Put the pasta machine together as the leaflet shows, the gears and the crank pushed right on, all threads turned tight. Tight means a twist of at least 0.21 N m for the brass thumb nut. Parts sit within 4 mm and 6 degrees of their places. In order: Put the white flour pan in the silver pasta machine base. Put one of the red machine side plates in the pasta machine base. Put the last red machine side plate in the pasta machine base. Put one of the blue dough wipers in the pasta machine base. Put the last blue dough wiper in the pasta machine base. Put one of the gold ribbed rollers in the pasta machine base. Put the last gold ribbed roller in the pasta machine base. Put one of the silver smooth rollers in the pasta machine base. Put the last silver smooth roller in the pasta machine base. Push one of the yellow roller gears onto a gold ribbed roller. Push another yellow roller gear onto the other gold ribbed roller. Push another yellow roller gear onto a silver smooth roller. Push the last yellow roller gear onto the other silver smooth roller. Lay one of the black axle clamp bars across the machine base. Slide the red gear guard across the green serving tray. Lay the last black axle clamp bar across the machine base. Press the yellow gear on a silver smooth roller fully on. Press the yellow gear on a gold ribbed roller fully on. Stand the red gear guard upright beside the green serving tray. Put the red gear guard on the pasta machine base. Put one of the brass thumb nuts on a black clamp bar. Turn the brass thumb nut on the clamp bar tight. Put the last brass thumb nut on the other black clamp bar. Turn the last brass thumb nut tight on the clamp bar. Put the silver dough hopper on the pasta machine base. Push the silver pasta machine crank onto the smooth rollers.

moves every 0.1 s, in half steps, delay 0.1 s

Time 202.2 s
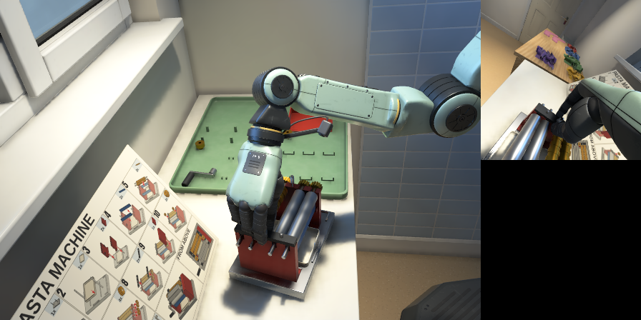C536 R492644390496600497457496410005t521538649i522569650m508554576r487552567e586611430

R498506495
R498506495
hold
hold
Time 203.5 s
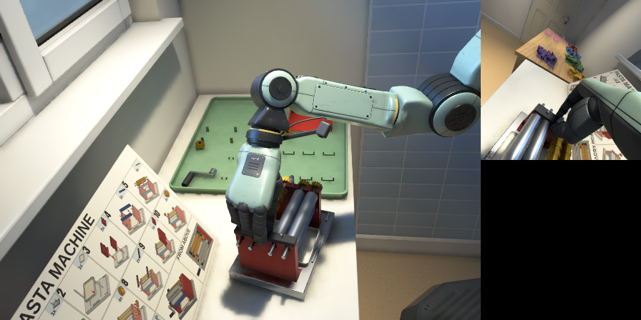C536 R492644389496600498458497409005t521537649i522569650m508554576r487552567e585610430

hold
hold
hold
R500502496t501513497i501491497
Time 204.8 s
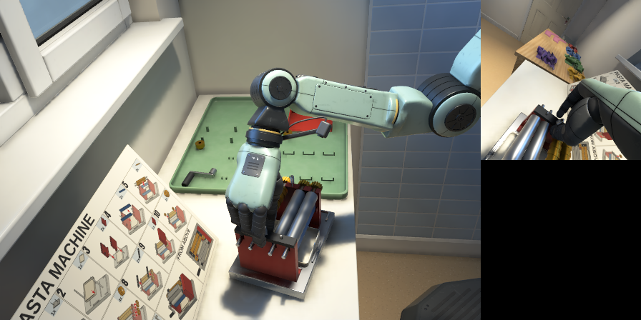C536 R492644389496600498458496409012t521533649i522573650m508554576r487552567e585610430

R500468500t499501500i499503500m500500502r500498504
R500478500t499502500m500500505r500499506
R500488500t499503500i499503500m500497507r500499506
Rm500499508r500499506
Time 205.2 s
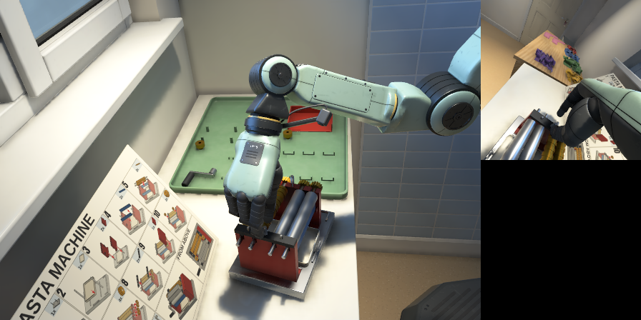C536 R492637389496600498458496409013t520533648i521576650m508554578r487551571e583609430

Rm499501505r500498505
Rm499501505r500498505
hold
Rm500499504
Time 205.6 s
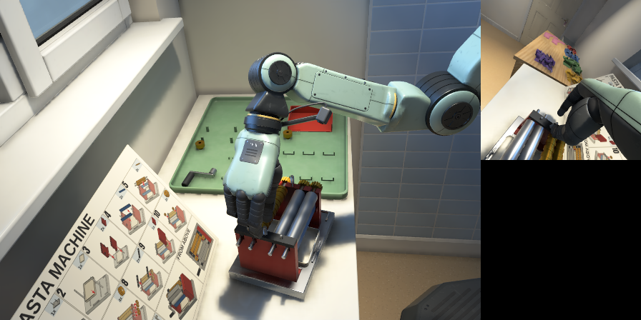C536 R492637389496600498458496409011t520535648i521577650m508553586r487549578e583609430

Rm500500502
hold
Ri500501500
Rt499491502i499513501m500501505r500500502
Rt497466502i499538497m498514526r499501515
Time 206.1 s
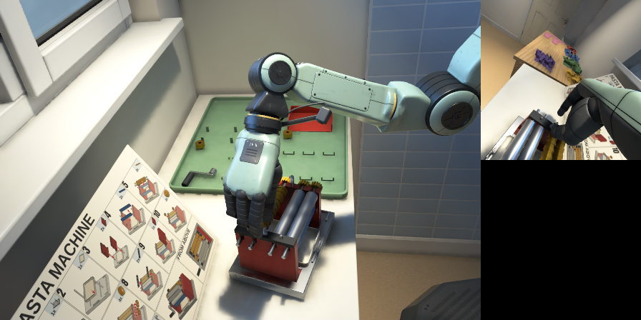C536 R492637389496600498458496409011t520535648i521578650m508552589r487548579e583609430

Rt498443493i502559487m497554545r497528546
Rt500435478i505561477m495586535r495582550
Ri507538481m499587509r497602525
Rt500476482i505519488r500577498
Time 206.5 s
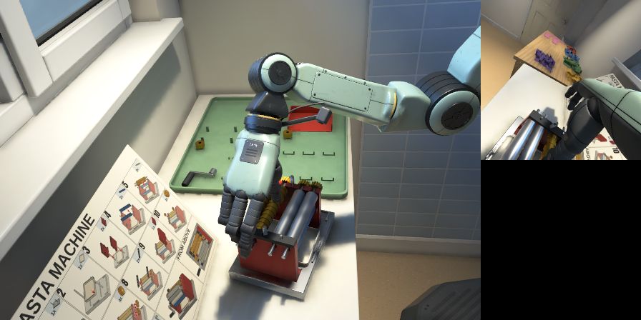C536 R492637389497600498458496409115t518471639i523643635m503618637r483598636e583609430

Rt501491491i503507494m502523491r502529490
Ri501504497r501511493
hold
R502498505t500503501i500498502m500498502r500502501
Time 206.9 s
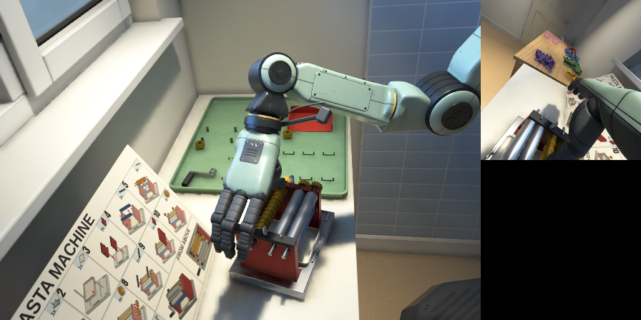C536 R492637389496600498458496409115t519456626i527655626m505656627r484653624e583609430

R506494518500504500500t500506505i500494506m500494506r500494507
R510492539500510500500t500509509i500491509m500491509r500490510
R519486570500518500500t500511510i500489510m500489510r500489510
R528484596500524500500t500512508i500489509m500489509r500489509
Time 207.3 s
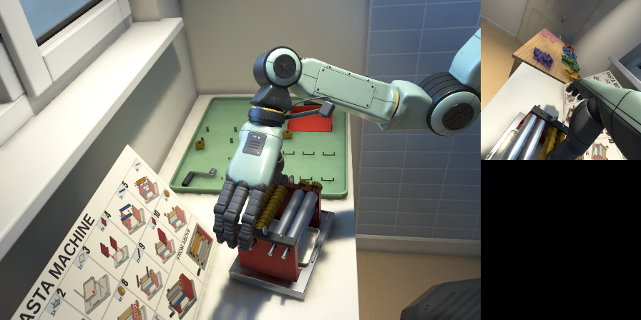C536 R494635395496600498453496412115t519464633i527648633m505649634r484648631e585610431

R534490613501530498500t500510506i500491506m500489508r500494504
R534500622501532498500i500495504m500495504r500494504
R535510625501532498500t500503502i500496503m500496503r500497502
R536516623502532496500t500498500i500501500m500499500
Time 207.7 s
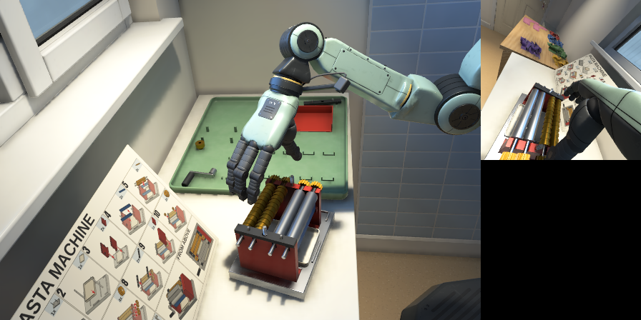C536 R501634420496600498434496425115t520475641i527638641m505638642r484638638e594616440

R536518623502532496500t500495497i500497501m500497501
R535518625501532498500t500494496i500499501m500499501
R535520625501532498500t500500499m500500501
R535524625502534496500t500504502
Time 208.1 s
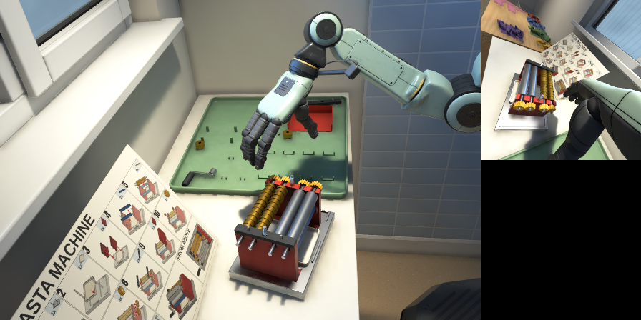C536 R509638448497600499418496443115t520471638i527636642m505636644r484637639e605621448

R535526625502534496500t500505503
R533524624503532499500i500497501m500499500
R533526624503532499500t500499499i500500499m500500499
R535526625503532499500t500501501i500500499
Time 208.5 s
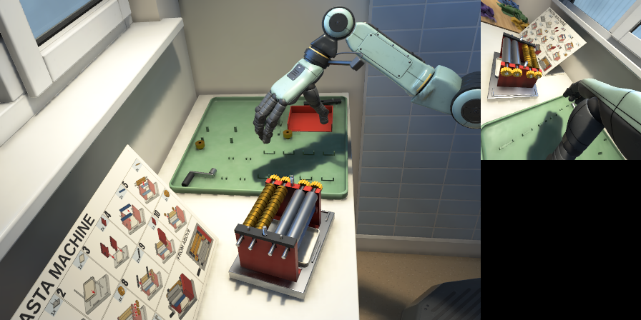C536 R516643475498600499406498466115t519476641i527635643m505636644r484637639e612623454

R535526627503534497500i500501500m500501500
R535526627502534496500
R533526626501532498500
R533526624503532499500
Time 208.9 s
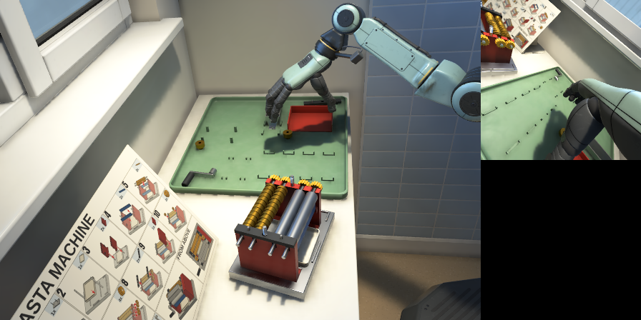C536 R524649503499600499400499491115t519476642i527636643m505637644r484637639e616623460

R534526622503532499500
R532528612503530499500
R526530590503524499500
R518532561503516499500
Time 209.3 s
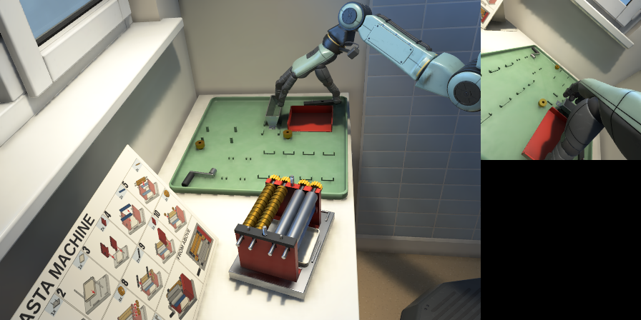C536 R531655528500600500401500513115t519477642i527635643m505637644r484637639e617621467

R509524532503508499500
R502516512
hold
R499502502
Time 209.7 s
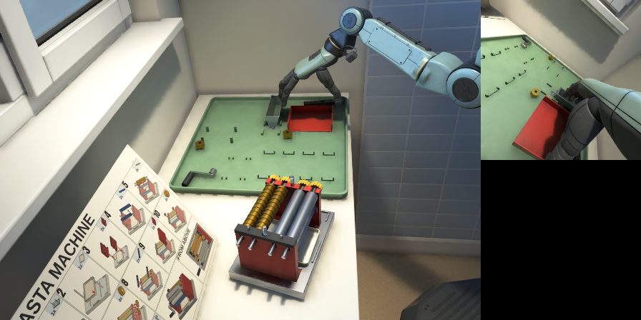C536 R533660534500600500402500519115t519477642i527635643m505637644r484637639e618621469

hold
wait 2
R501512498
R501528498500502500500
R503542499
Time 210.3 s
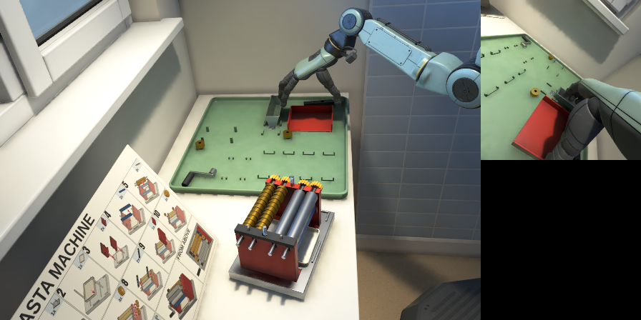C536 R533661534500600501402500519115t519477642i527635643m505637644r484637639e618621469

R504548500t500502501i500497501m500498501r500498501
R503538499t500506503i500494503m500494503r500495503
R500520500t500509505i500491505m500491505r500491505
R500508500i500495504m500496502r500495503
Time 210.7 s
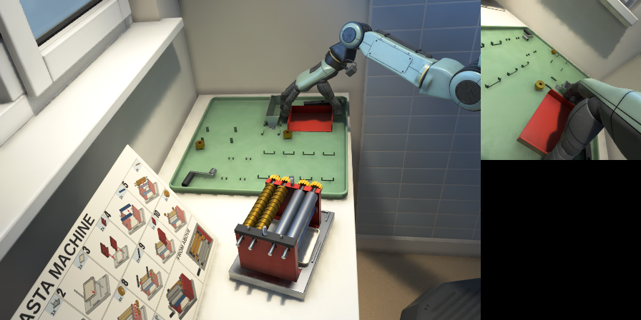C536 R534670534501600500402501520115t519478643i527633644m505634645r484635640e619622468

Rt500506501i500498500m500500499
Rt500521503i500491501m500498498r500498501
Rt501533504i500483503m500493500r500495501
R500500500t501532504i500483504m500492501r500494502
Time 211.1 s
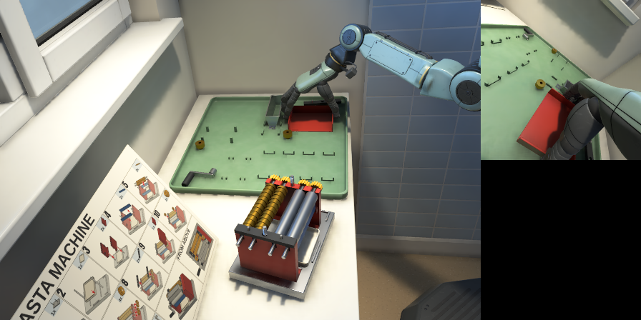C536 R534671534500600501402500519115t519483645i527631646m505631646r484631643e619622468

R500498500t500531504i499479505m500488502r500493502
R500494500m500488503
R500486500
R500468500t498531504
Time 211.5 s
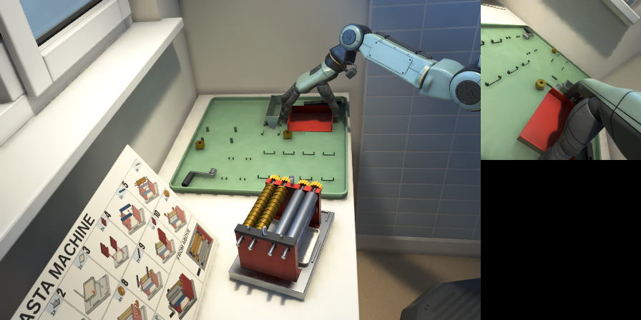C536 R534670534501600501402501519115t521485646i527631645m505631646r483631643e619622468

R500454500
R500458500
R500470500
R500484500
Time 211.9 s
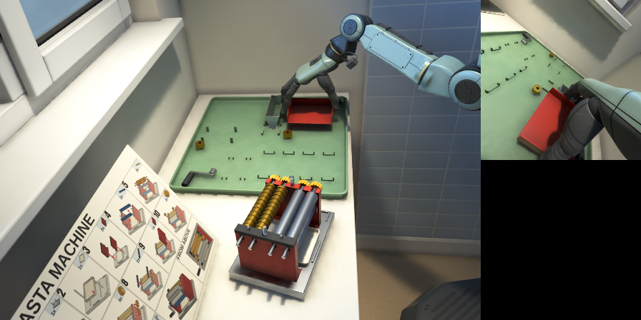C536 R534663534500600501402500520115t521485646i527631645m505631646r483630643e619621468

R500494500t496531504i500479506r501493502
hold
hold
R501498498500506500500
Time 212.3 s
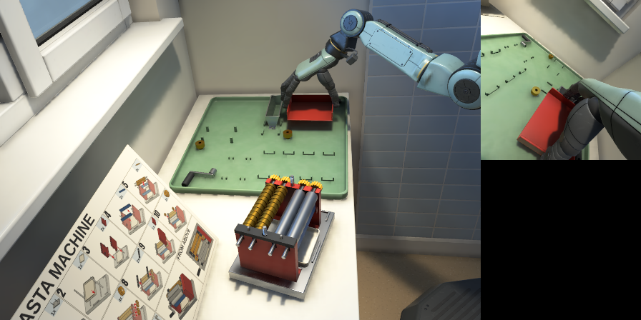C536 R534661534500600501402500520115t520485646i527631646m505630646r484630643e618621469

R502498496500512500500
R503500493500524500500
R505502489500534500500
R503500486500542500500
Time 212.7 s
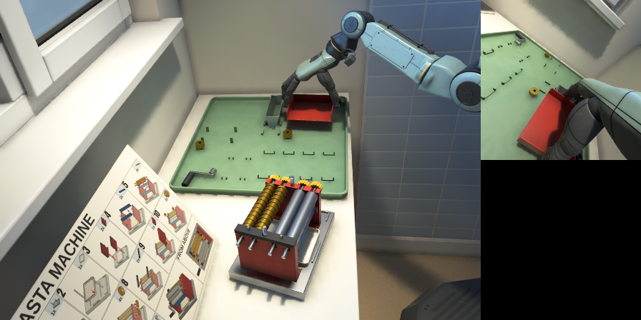C536 R534661534501600500405501530115t519484646i527630646m505630647r484630643e620622466

R504502484501548498500
R505502483503548499500
R505502483501548498500
R506500485500548500500
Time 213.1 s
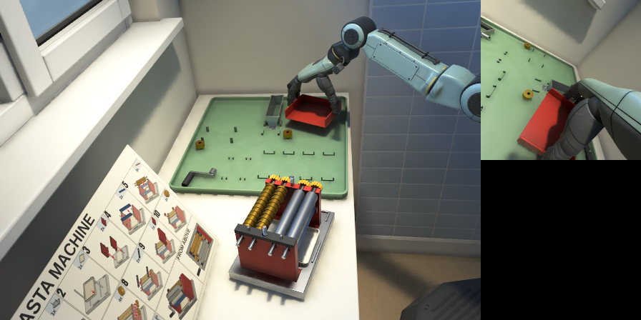C536 R535661530501600500421501561115t519484646i527630646m505630647r484630643e622625459

R506500485500548500500
R504502484501548498500
R504502484501548498500
R505502483501548498500
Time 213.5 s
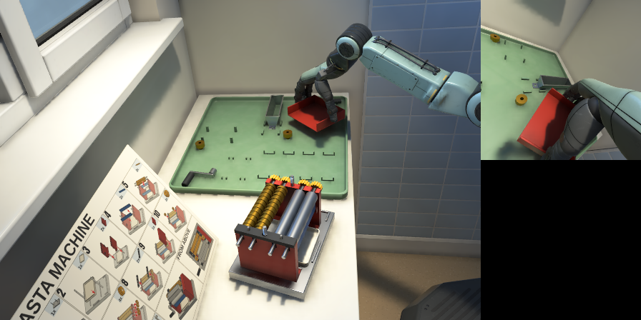C536 R536662527501600500449501586115t519484646i527630646m505630647r484630643e622626454

R507502483501550498500
R506502485500550500500t498531504i500480505
R503502486500548500500
R503504486499544497500
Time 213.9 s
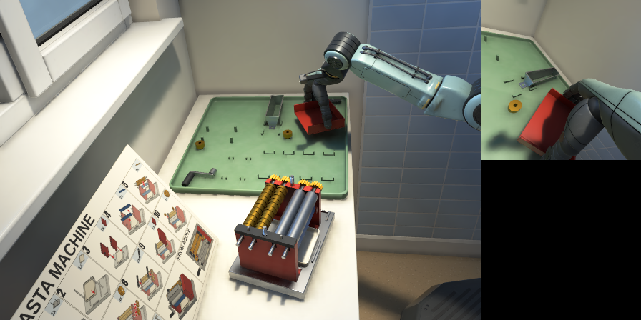C536 R538662523501600500485500599115t519484646i527630646m505630647r484630643e619625452

R503508486499538497500
R504516491498528499500
R502526494498518499500
R501528498
